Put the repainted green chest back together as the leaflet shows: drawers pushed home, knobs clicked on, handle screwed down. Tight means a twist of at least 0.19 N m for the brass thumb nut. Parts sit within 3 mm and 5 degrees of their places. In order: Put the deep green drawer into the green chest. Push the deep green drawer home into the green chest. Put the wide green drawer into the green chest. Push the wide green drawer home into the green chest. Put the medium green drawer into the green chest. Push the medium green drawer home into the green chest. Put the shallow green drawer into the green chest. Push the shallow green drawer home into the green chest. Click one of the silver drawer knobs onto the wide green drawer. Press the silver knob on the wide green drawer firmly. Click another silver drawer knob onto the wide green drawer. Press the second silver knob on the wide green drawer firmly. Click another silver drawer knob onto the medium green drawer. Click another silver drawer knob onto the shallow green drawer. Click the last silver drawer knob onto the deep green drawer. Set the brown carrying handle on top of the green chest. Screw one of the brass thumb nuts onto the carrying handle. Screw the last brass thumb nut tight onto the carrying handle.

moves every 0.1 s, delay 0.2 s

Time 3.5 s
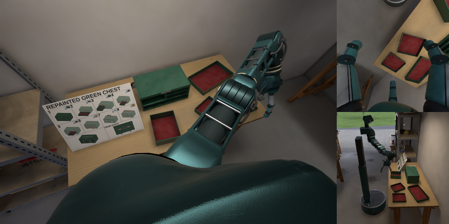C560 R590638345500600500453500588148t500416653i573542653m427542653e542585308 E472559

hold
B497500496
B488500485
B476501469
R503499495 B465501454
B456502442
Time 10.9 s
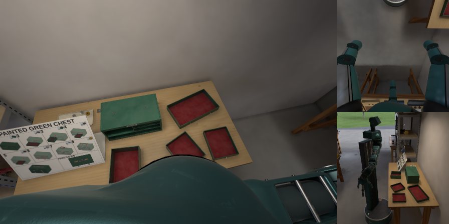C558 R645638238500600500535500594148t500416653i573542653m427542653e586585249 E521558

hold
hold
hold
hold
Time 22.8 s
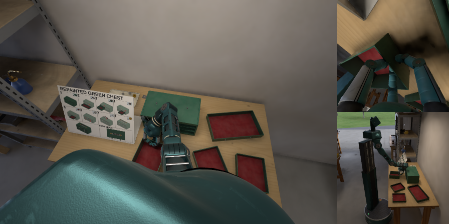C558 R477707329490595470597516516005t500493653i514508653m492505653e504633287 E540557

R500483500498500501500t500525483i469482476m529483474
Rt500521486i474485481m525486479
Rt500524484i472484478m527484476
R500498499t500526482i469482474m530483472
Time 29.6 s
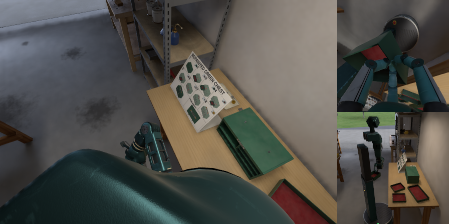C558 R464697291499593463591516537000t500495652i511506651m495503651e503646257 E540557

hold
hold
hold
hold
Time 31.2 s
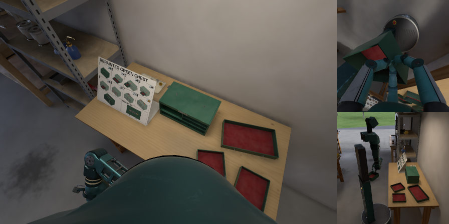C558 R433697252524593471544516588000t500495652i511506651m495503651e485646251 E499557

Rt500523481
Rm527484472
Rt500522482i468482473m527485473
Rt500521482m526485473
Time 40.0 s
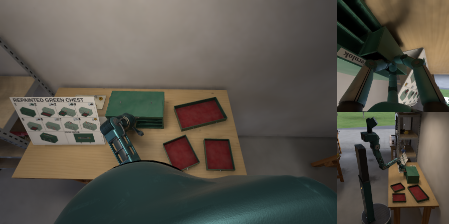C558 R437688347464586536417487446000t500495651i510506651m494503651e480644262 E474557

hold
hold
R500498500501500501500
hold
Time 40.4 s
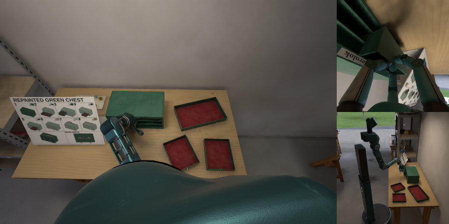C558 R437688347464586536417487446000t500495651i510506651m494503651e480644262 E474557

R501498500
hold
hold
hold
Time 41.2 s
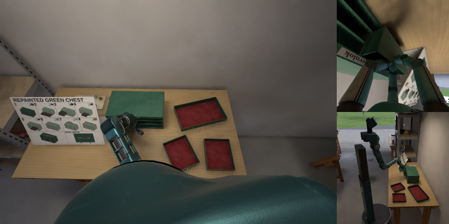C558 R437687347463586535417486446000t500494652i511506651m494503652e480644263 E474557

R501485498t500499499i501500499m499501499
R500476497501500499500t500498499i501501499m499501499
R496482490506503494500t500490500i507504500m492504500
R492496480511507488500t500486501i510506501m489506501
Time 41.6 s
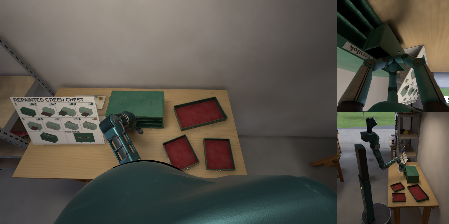C558 R437683347463586536417487446005t500492652i513507651m492505652e480644263 E474557

R490514476516509484500i508505501
R489526479520510481500i503502501
R490532489519509482500t500498500i499500500m497502500
R492531502516507486500t500499500
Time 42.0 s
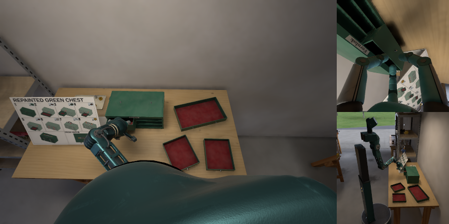C558 R435683340483583554412511455028t500478652i521512652m482510652e478644257 E474557

R496520517510503492500
R499507525
R502500525
R502499519
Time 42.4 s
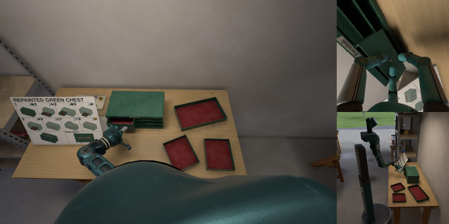C558 R433693343502571570413535466030t500478652i521512652m480512652e469642259 E474557

R501500510
Rt500498500
hold
Rt500498501
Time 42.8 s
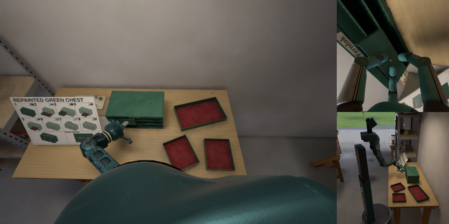C558 R433693349501572570412535466029t500478652i520512652m480512652e466640263 E474557

R502500499t500495501i502501500m497502500
R512500491498500500500t500495501
R526500483496499499500t500495501
R544501482494497499500t500499500
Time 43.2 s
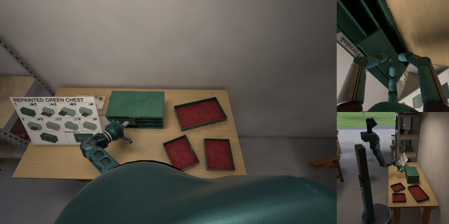C558 R434693349501572570412534466033t500475653i521512652m479512652e467640263 E474557

R556501488492496499500t500501499
R563502493492496499500
R564502497492496499500t500501500
R563503499491496499500
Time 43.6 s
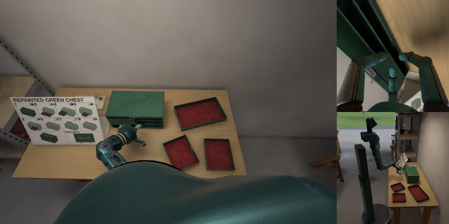C558 R453694343499578562415532459036t500473652i522513652m477513652e481646254 E474557

R562504501492496499500
R562504502493497499500
R562504504493497498500
R562504508493496498500
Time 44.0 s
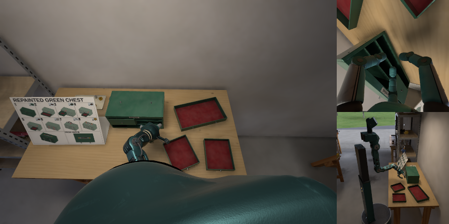C558 R483696342496586550418526449036t500473653i522513652m477513652e494647242 E474557

R563505511494496499500
R562505514495497499500
R561505517495497499500
R560506518496497499500
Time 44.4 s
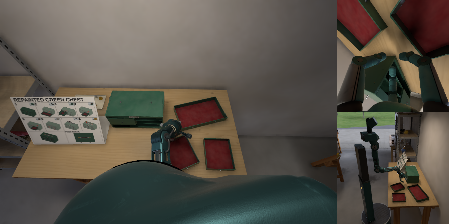C558 R509698346494591542421522442036t500473653i522513652m477513652e494647246 E474557

R560506519496497499500
R560507520496496499500
R560506521497496499500
R559507521497496499500
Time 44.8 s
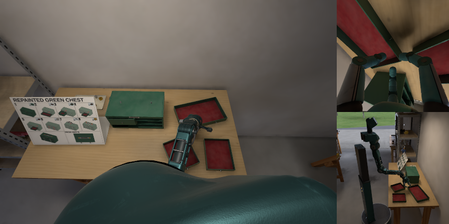C558 R531700353493593537424519438036t500473653i522513652m477513652e499646256 E474557

R555506520497496499500
R535503512
hold
R499500499
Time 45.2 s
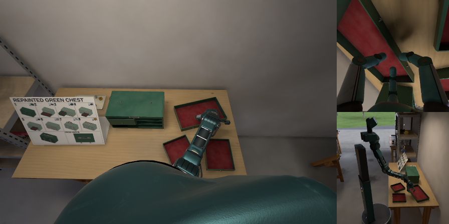C558 R555703361491594532428516433036t500473653i522513652m477513652e512639274 E474557

R498499500500500499500
hold
hold
hold
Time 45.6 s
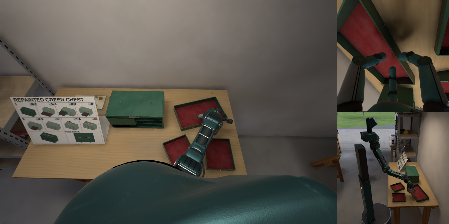C558 R556703362492594532428517433036t500473653i522513652m477513652e515637276 E474557

R500500500
R499505500t500505500i496498500m504498500
R498513500
R499519501499499500500t500505500i496498500m504498500
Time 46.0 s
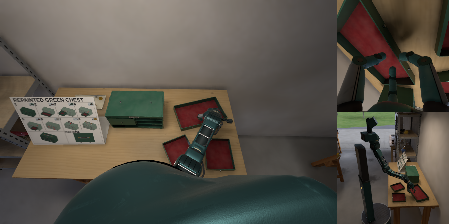C558 R555703362492594532428516433036t500474653i522513652m477513652e514637276 E474557

R500520502t500505500i496498500m504498500
R500519502t500505500i496498500m504498500
R500515501t500505500i496498500m504498500
R500510500t500505500i496498500m504498500
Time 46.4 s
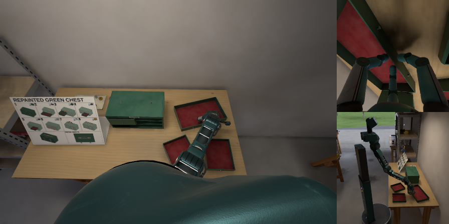C558 R555711362491595531429516432024t500481653i517510652m482511652e516636279 E474557

R500504499t500505500i496498500m504498500
R499501499t500505500i496498500m504498500
Rt500505500i496498500m504497500
Rt500506500i499500500m504497500
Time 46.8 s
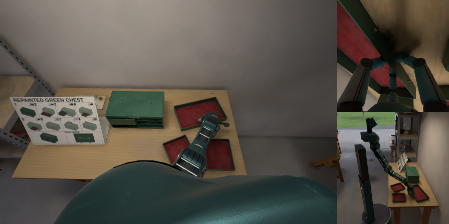C558 R555714362491595531429516432013t500487653i513508652m486508653e518634281 E474557

Rt500506500m505497500
Rt500506499m505497500
Rm505497500
Rt500507496i493496496m506496496
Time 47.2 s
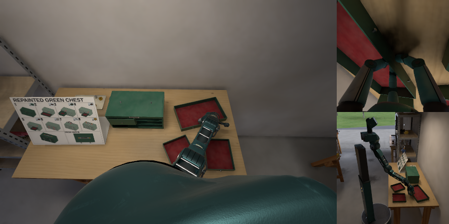C558 R555714362491595531429516432006t500492654i513508653m491505653e517634281 E474557

Rt500518490i479488487m519489486
Rt500527481i468482475m529483473
Rt500530478i466480470m532482469
Ri467481471m531482470
R500495501503501500500
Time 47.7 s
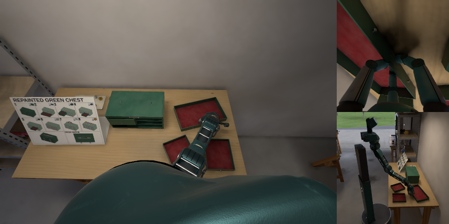C558 R555715362491595530429515431000t500494653i511506652m495503651e517634281 E474557

R500489500505501501500
R501484500507501501500
R501481500508501501500i467481472
R500483499506501501500
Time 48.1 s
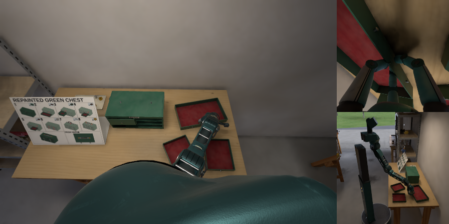C558 R555712362491594533428517432000t500495652i511506651m495503651e516636277 E474557

R500489500504500501500
hold
hold
hold
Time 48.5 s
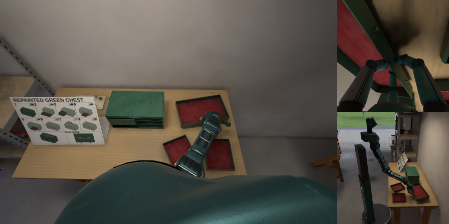C558 R555708362490592538428520434000t500495652i510506651m495503651e515638275 E474557

hold
R499495493502501501500
R497493487502501502500
R495491479501501502500
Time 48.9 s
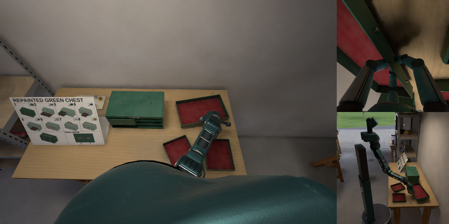C558 R555708362490592538428519433000t500495652i510506651m495503651e515637275 E474557

R494488473500501502500t500528480
R493486466499501502500
R492485462499501501500
R490485460500501499500
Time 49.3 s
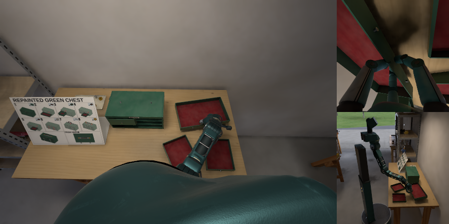C558 R554705354489592537427517434000t500495652i511506651m495503651e511641267 E474557

R489485461500500498500
R487485461499499497500
R485485462499499497500
R483485464499499496500
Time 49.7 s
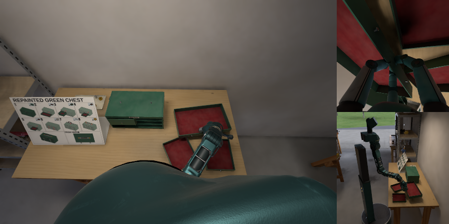C558 R549698336491594534426516435000t500495652i511506651m495503651e501647251 E474557

R480485466498499496500
R476484468498499497500
R472484471497499498500
R468484476497500499500
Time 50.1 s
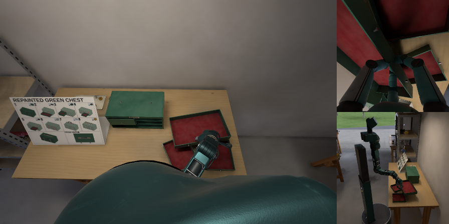C558 R543693323496595530428518433000t500495652i510506651m495503651e494647241 E474557

R465486481496501501500
R462487486496502502500
R461488490496504503500
R460489494497506504500
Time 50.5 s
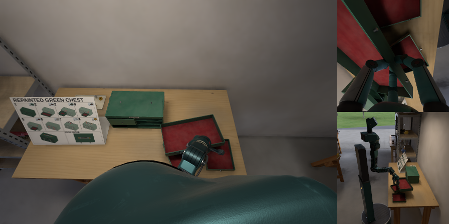C558 R531687312498597524428515432000t500495652i510506651m495503651e488646230 E474557

R458490496498507504500
R457492498499507503500
R457494498500507501500
R458497498501506500500
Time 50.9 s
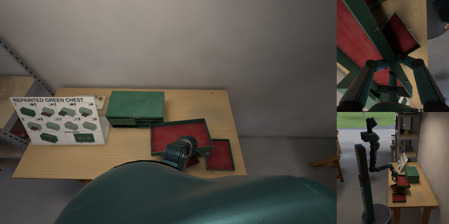C558 R514683309496598518422508437000t500495652i510506651m495503651e491646225 E474557

R458499497502504499500
R457503496503502499500
R457506495504500498500
R459509496505499498500
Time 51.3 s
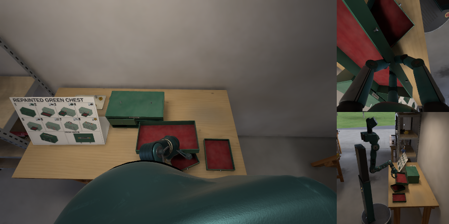C558 R496682308498598517417508444000t500495652i510506651m495503651e498646226 E474557

R460512497506499498500
R461515498508499499500
R462517499509499500500
R463519501508499502500
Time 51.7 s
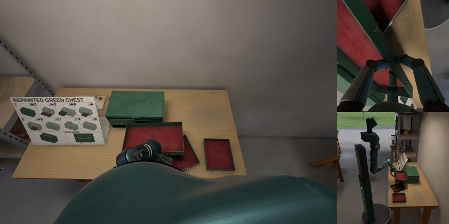C558 R477687306502597524418515445000t500495652i510506651m495503651e502647232 E474557

R465522502507500503500
R468524503506500503500
R470525504505501503500
R474522504503501503500
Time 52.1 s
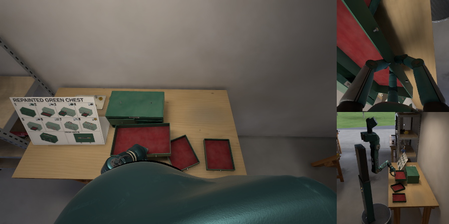C558 R463695307500595532418519446000t500495652i510506651m495503651e499647237 E474557

R480518504501502503500
R487512503500502503500
R492507502
R496502501
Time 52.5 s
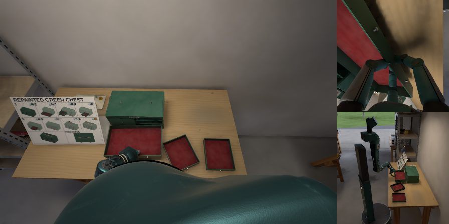C558 R452705309498594535417517447000t500495652i510506651m495503651e493647242 E474557

hold
hold
hold
R503501503502501500500
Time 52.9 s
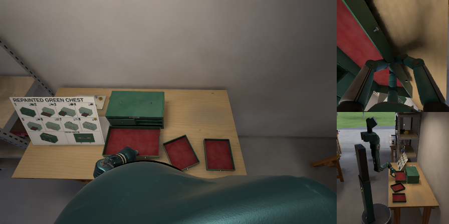C558 R450708309496594534416515448000t500495652i510506651m495503651e491647244 E474557

R505503506
R505502508502501499500
R503500509
R502499510
R501499509
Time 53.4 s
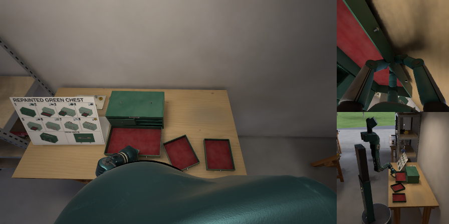C558 R451709312497594534415516449000t500495652i511506651m495503651e490647244 E474557

R500498505
Rm531483471
Rm531483471
Rm531483471
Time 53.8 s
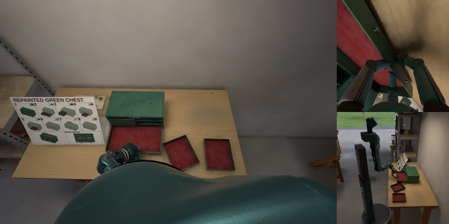C558 R452709315497594534415516449000t500495652i510506651m495503651e489647246 E474557

R500498502m531483471
R501498515m531483471
R501498529m531483471
R501497537m531483471
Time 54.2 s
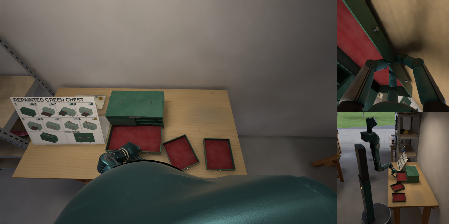C558 R452709318498594534415516449000t500495652i511506651m495503651e488647247 E474557

R501497538m531483471
R501497537m531483471
R501497536m531483471
R501497536m531483471
